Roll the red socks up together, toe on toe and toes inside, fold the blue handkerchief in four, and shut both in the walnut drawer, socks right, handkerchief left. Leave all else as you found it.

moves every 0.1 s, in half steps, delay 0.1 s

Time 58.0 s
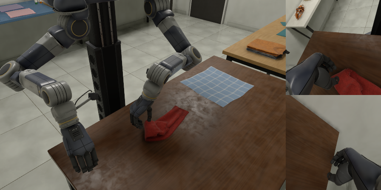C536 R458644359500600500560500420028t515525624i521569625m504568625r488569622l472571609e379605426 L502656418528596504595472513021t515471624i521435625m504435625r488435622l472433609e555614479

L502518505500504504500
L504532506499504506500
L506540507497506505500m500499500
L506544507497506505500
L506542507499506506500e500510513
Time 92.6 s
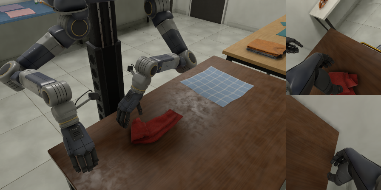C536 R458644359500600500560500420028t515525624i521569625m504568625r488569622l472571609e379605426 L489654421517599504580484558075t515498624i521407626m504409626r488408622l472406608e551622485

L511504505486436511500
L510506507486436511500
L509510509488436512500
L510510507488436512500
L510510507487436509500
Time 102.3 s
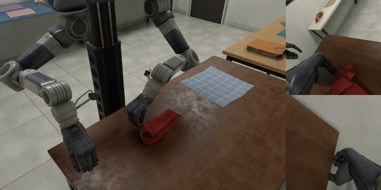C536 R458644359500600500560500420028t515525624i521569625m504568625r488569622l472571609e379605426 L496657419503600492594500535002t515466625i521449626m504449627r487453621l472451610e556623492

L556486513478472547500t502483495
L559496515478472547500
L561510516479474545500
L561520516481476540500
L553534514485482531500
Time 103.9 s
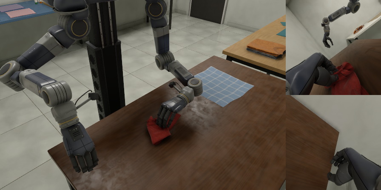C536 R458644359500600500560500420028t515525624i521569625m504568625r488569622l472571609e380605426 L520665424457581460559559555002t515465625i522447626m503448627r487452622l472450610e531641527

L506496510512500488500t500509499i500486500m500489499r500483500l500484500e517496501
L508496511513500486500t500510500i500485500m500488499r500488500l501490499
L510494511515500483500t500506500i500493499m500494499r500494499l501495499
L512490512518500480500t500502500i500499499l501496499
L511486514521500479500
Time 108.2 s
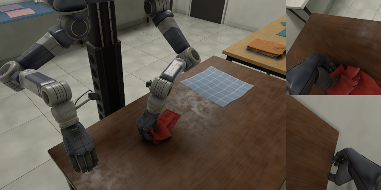C536 R458644359500600500560500420028t515525624i521569625m504568625r488569622l472571609e380605426 L510670416536593512588462529013t515469624i521441625m504441626r487441621l472439609e554617481

L506506505502500496500t500496500i500504500m500506499r500505500l500505500
Lt500495500i500505500m500506500r500505500l500505500
L505504504t500499500i500505500m501506500r500505500l500505500
L505500504499498502500i500506499m501507499r501505500l501505500
L506492505496496505500i500507499m501507498r501505500e513500510
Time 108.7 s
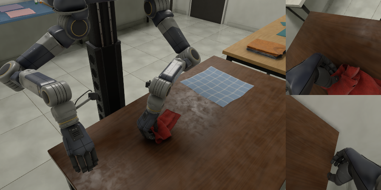C536 R457644359500600500560500420028t515525624i521569625m504568625r488569622l472571609e379605426 L511670416538592512587460529008t515468625i521445626m503446627r487448622l472447609e554616480

L507470508488490516500i500506499
L510448511480484528500i500506499m500504499l500501500
L516442518477480535500t500489498i499503499m500503499
L522448524473478538500t501485496i499504498m500504498
L529460532471476544500t501481495i499506497m500505497
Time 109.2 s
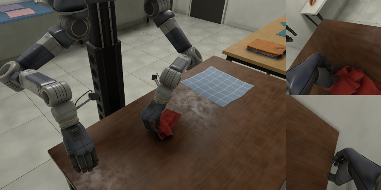C536 R458644359500600500560500420028t515525624i521569625m504568625r488569622l472571609e379605426 L513662418519598503589481542005t515470625i522450625m504451627r488453622l472451609e559622493

L535472539470474545500
L540482546470474545500i499508497
L543492549471474544500
L545504550471474542500
L547518551473476538500
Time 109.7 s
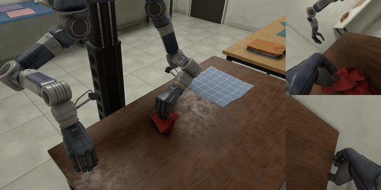C536 R458644359500600500560500420028t515525624i521569625m504568625r488569622l472571609e379605426 L521655427481595475573531560003t514467625i521448626m503449627r488453622l472451609e542639525

L542532546478482532500
L532542540484488524500
L523540531490492515500
L516532523496496509500
L507518514
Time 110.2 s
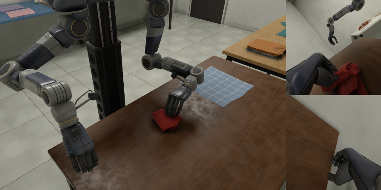C536 R458644359500600500560500420028t515525624i521569625m504568625r488569622l472571609e380605426 L530662436463580453551560562003t514466625i521448626m503449627r488453622l472451609e512642528

L503506508499500502500
hold
hold
hold
hold
L502498505507500494500
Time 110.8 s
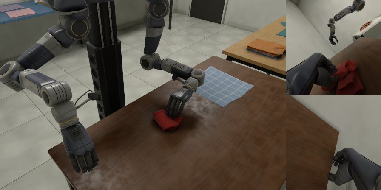C536 R458644359500600500560500420028t515525624i521569625m504568625r488569622l472571609e380605426 L531664438461579452549562561003t514466625i521448626m503449627r488453622l472451609e511642527

L505496509513500491500t502491497i499503499m501501498r499495500l499495501
L506496510514500489500t502500499i500492500m501489500r499490500l499489501
L508496511515500487500t501507500i500490499m501486499r500482500l499482501
L509494513518500486500t501509500i500485500m501488499r501487500l500484500
L510492516521500483500t500508500i500489499m500491498r501492500l501491499
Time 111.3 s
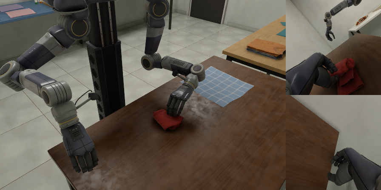C536 R458644359500600500560500420028t515525624i521569625m504568625r488569622l472571609e380605426 L533663440470587462554549568015t515469624i521440625m504438626r487439622l471437610e512642528

L510486516523500480500t500503500i500494500m500496499r500495500l501496499
L509478513525500479500l501498499
L504464506528502478500
L494452495529504476500e623486507
L475458473533508472500e658468480
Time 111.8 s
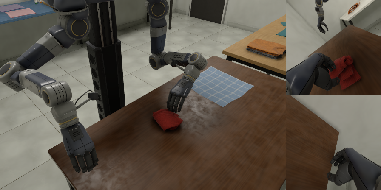C536 R458644359500600500560500420028t515525624i521569625m504568625r488569622l472571609e380605426 L536657443488598485562520576027t515474624i521432625m504432625r488432622l473430609e523642530

L458474454535514468500e662448428
L447484439536518466500
L443492433533518467500
L448494442527516471500
L458494458522514477500
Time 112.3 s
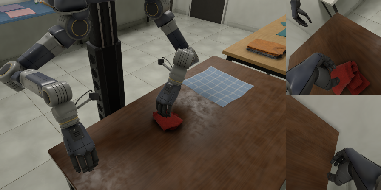C536 R458644359500600500560500420028t515525624i521569625m504568625r488569622l472571609e380605426 L525652430519597517571475565027t515474624i521432626m504432625r488432622l473430609e559628507

L477494478512508488500
L492496494
hold
hold
L501500503
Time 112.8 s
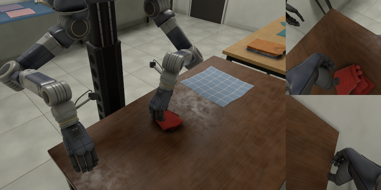C536 R458644359500600500560500420028t515525624i521569625m504568625r488569622l472571609e379605426 L521651426528593523572464559027t515474624i521432626m504432625r488432622l473430609e560620491

Lt500502500i500498500m500498500r500497500l500498500
L500510504500502500500t500504500i500496500m500496500r500495500l500496500
L500522509500504500500r500496500
L499536511500508500500
L498548513500510500500
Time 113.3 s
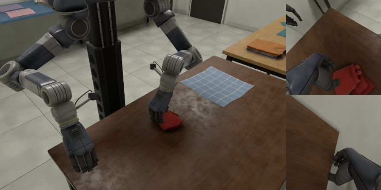C536 R458644359500600500560500420028t515525624i521569625m504568625r488569622l472571609e379605426 L521655426528593523573464558034t515477624i521428626m504429625r488428622l473426609e560621492

L499554515500512500500
L499556515498512499500
L498546513498510499500e496510518
L499534511500506500500
L499518506
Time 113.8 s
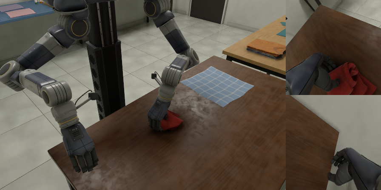C536 R458644359500600500560500420028t515525624i521569625m504568625r488569622l472571609e379605426 L520668429531593520579464550035t515478624i521428626m504428625r488428622l473426609e558625498

hold
hold
hold
L504504506t501496499i500501500m500502500r500503500l500503500
L506506507501500498500t501493500i500504500m500504500r500505500l500505500
L507506508m500504500r500505500l500505500
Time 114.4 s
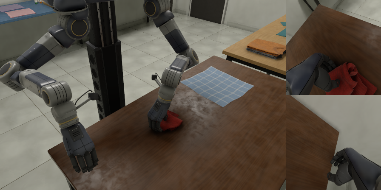C536 R458644359500600500560500420028t515525624i521569625m504568625r488569622l472571609e380605426 L521669430530593519579464550033t515478624i521430625m504429625r488429622l472427609e557626499

L506506507501500498500t500495500i500503500m500504500r500505500l500505500
L506506507501500498500t500495500i500504500m500504500r500505500l500505500
L506506507504500497500t500495500m500504501r500505500l500505500
L507508508t501495500i500504500m500504500r500505500l500505500
L507508508501500498500t501500500i500504500m500505500r500505500l500505500
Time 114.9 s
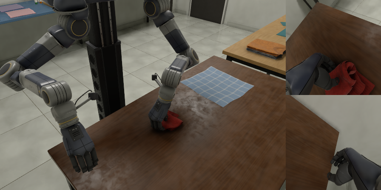C536 R457644359500600500560500420028t515525624i521569625m504568625r488569622l472571609e380605426 L522670430533592521578461549023t514474625i521436625m504435626r488437622l472435609e558626499

L507508508i500504500m500506500r500506500l500505500
L507508508501500498500i500505500m500505500r500506500l500505500
Li500505500m500506500r500506500l500505500
L506506505i500505500m500506500r500506500l500505500
Li500506500m500506500r500506500l500505500
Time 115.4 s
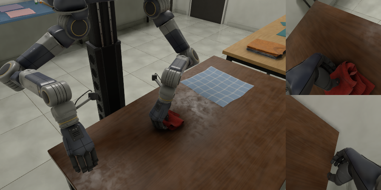C536 R457644359500600500560500420028t515525624i521569625m504568625r488569622l472571609e380605426 L523670431534592521577460549020t515476625i521441626m504443626r488446622l472443609e558626499

L504500506498498504500i500506499m500506499r500506500l501505500
L505482509489492510500i500507499m500507499r500505499l501505500
L508464511480486519500i500507499m500507499
L512448517470480526500
L514444522466478530500i500506498l500501500
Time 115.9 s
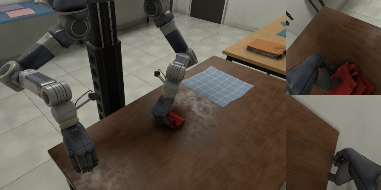C536 R458644359500600500560500420028t515525624i521569625m504568625r488569622l472571609e380605426 L524665432524596514577473558013t515477625i521448626m504451626r487453621l473450609e557628505

L517456530466478530500t501489499i499502499
L519470535467476528500t501485497i499504498m500503498
L519480535468478525500t501481496i499505498m501504498e369542575
L520486532472482522500t501483496i499507498m501505498e348530536
L520490527477484520500e325516486
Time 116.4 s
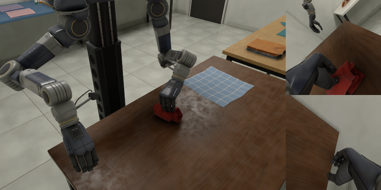C536 R458644359500600500560500420028t515525624i521569625m504568625r488569622l472571609e380605426 L527656439498599484565513575007t514472625i521449625m504451626r487453621l473451609e535640530

L518492526477484520500i500509497e330496453
L523500540473482525500t502484496e347474441
L527516559468478529500e374462443
L530528563467476528500i498509497e420468449
L528538558473482525500e464482463
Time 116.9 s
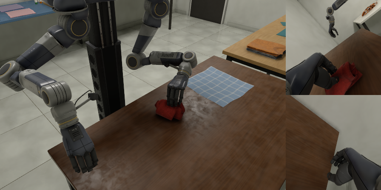C536 R457644359500600500560500420028t515525624i521569625m504568625r488569622l472571609e380605426 L533656448482588456543547577006t514471625i522449626m504450627r487453621l473451609e492637519

L523536544481488517500
L519532531489492510500
L509520518
hold
hold
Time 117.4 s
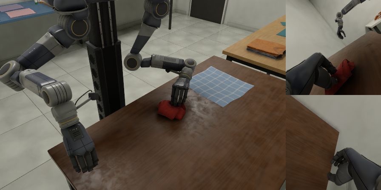C536 R458644359500600500560500420028t515525624i521569625m504568625r488569622l472571609e380605426 L537663455477579443531562573006t514471625i520450625m504450627r487453621l473451609e487635513

hold
hold
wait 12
L501500503
L502498505505500498500t502486496i500505498m500504497r500497501l499498500
L505496509513500495500t502494498i501492501m500493499r500492500l497490501
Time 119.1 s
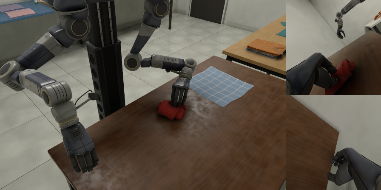C536 R458644359500600500560500420028t515525624i521569625m504568625r488569622l472571609e380605426 L538663456477579444531561573006t514471625i520450625m504450627r487453621l472451609e487635513

L504496511516500494500t502502500i501483501m500484499r500482501l499481501
L503496512517500492500t502505500i500481500m500483499r500481500l501480500
L505494513519500492500t501507500i500484498m500486499l502488499
L506492516522500491500t500504500i500492499m500494500r500493500l502494499
L507490519525500490500m500498500r500497500
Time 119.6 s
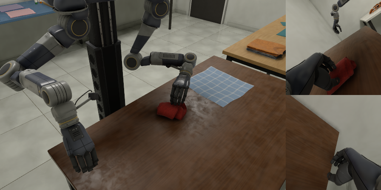C536 R458644359500600500560500420028t515525624i521569625m504568625r488569622l472571609e380605426 L539662459482589458535545582030t515476624i521431625m504431625r487432622l472430609e487635515

L507484519529500490500i500501500
L505468513533500487500i500501500
L504450506531500486500
L506436501525496490500
L514436498516488494500
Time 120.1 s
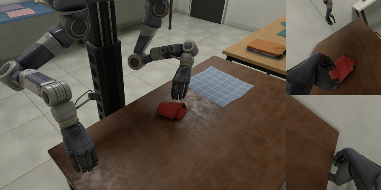C536 R458644359500600500560500420028t515525624i521569625m504568625r488569622l472571609e380605426 L541654462494599484538517591031t515476625i521430625m504430626r487430622l473428609e493638521

L533456491509472500500
L552480483506454501500
L566494478508444502500
L571500476506440501500
L573502477506440501500
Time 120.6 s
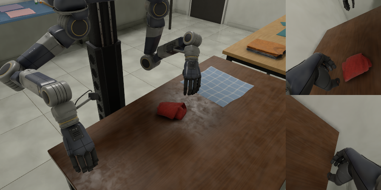C536 R458644359500600500560500420028t515525624i521569625m504568625r488569622l472571609e380605426 L553646458498600494503506600031t515476625i521430626m504430626r487430622l473428609e511642527

L571502476506440501500e574500522
L573502477506438501500
L570504478506440501500
L556500480504452500500
L540500486502466501500
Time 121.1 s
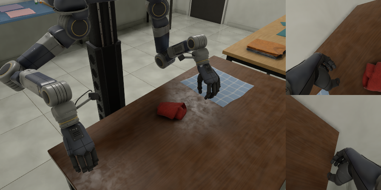C536 R458644359500600500560500420028t515525624i521569625m504568625r488569622l472571609e380605426 L574647451500600500447499585031t515476625i521430626m504430626r487430622l473428609e535640531

L520500494500482500500
L506498501500494500500
hold
L498500504500500500500
hold
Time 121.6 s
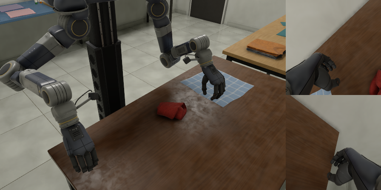C536 R458644359500600500560500420028t515525624i521569625m504568625r488569622l472571609e379605426 L577647450499600501440499580031t515476625i521430626m504430626r487430622l473428609e539640530

hold
B498501496
B494503487
B489507477
B484510469
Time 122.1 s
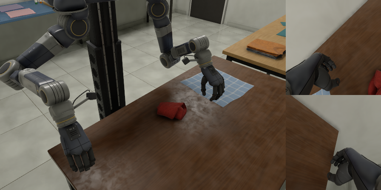C536 R454644360500600500558500419028t515525624i521569625m504568625r488569622l472571609e378605428 L575647449499600501442499582031t515476625i521430626m504430626r487430622l473428609e538640530

B480512461
B476514453
B473517445
B470520438
B467522433
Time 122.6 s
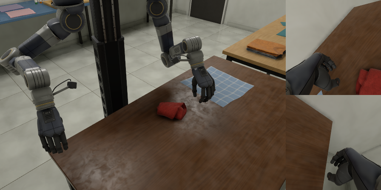C536 R424644382500600500541500409028t515525624i521569625m504568625r488569622l472571609e363605466 L560647445500600501460499591031t515476625i521430626m504430626r487430622l473428609e541640532

B464523428
B463524424
B462526421
L502500501 B461527419
B460527419
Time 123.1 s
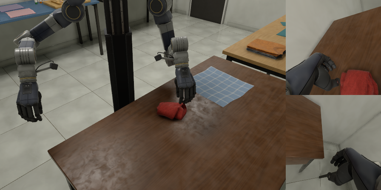C536 R393644419500600500516500401028t515525624i521569625m504568625r488569622l472571609e355605509 L540647444500600501484499599031t515476625i521430626m504430626r487430622l473428609e544640533

B460526419
B461526420
B463525422
B464524426
B466522431
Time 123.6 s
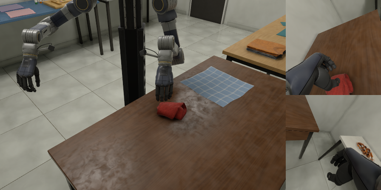C536 R370644470500600500486500401028t515525624i521569625m504568625r488569622l472571609e361605567 L518647450500600501515499599031t515476625i521430626m504430626r487430622l473428609e548640533

B468520436
B471518442
B475516449
B479514456
B482511464
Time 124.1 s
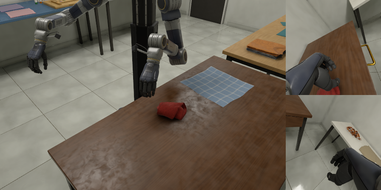C536 R363644511500600500464500407028t515525624i521569625m504568625r488569622l472571609e377605609 L503647458501600501536499593031t515476625i521430626m504430626r487430622l473428609e551640533

B486508473
B491505483
B496502492
hold
hold
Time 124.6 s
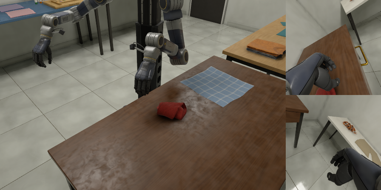C536 R363644524500600500457500410028t515525624i521569625m504568625r488569622l472571609e386605624 L499647462501600501543499590031t515476625i521430626m504430626r487430622l473428609e552640532

hold
hold
hold
hold
hold
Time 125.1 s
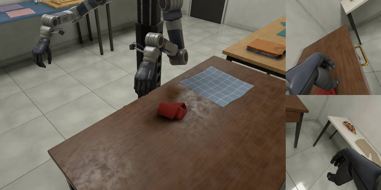C536 R363644524500600500457500410028t515525624i521569625m504568625r488569622l472571609e385605624 L499647462501600501543499590031t515476625i521430626m504430626r487430622l473428609e552640533

hold
R514504493498496499500t500497500i500503500m500503500r500503500l500503500
R530510483496490500500
R552518469491480500500
R571526458487474498500
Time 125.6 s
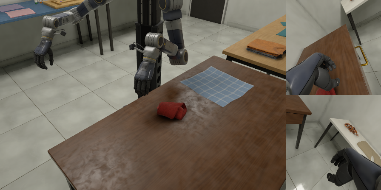C536 R367646521500600498462498407033t515523624i521571625m504571625r488571622l472574609e386606624 L499647462501600501543499590031t515476625i521430626m504430626r487430622l473428609e552640533

R580532452484470497500e512528484
R585532447484468497500
R585534447484466497500
R585534447484466497500
R585534447484468497500
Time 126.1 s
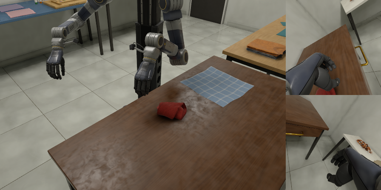C536 R389655507505599485491485402034t515523624i521571625m504571625r488572622l472574609e389614619 L499647461501600501543499590031t515476625i521430626m504430626r487430622l473428609e552640532

R585534447486468498500e499516460
R584534449486468498500e495510455
R584534449484468497500
R583534446484468497500
R583534446484468497500
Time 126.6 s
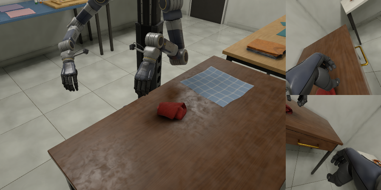C536 R412664491514595474520471406034t515523624i521571625m504571625r488572622l472574609e389618607 L499647461501600501543499590031t515476625i521430626m504430626r487430622l473428609e552640533

R583532446484468497500
R583534446484468497500
R583534446483468499500
R582534448483468499500
R579532451484468497500
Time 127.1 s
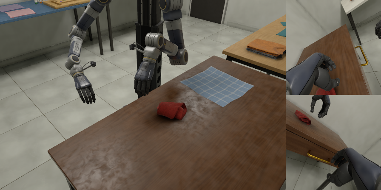C536 R435674476526591467546458421034t515523624i521571625m504571625r488572622l472574609e395625589 L499647461501600501543499590031t515476625i521430626m504430626r487430622l473428609e552640533

R574530455486470498500e544514426
R556522465487478498500e531504439
R535512477491486500500
R518504491
hold
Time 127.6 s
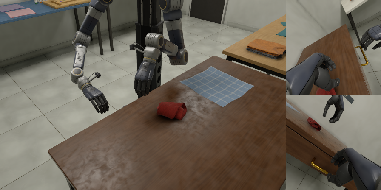C536 R450680465534587464560450437034t515523624i521571625m504571625r488572622l472574609e405629572 L499647461501600501543499590031t515476625i521430626m504430626r487430622l473428609e552640533

R501498503498500499500
hold
hold
hold
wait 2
R498496504
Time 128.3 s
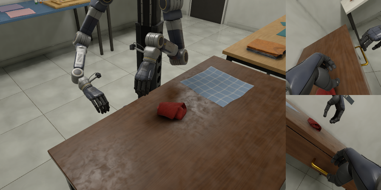C536 R450680465535586464560450437034t515523624i521571625m504571625r488572622l472574609e405629572 L499647461500600501543499590031t515476625i521430626m504430626r487430622l473428609e552640533

hold
hold
hold
R505510498
R510522494
R515534487
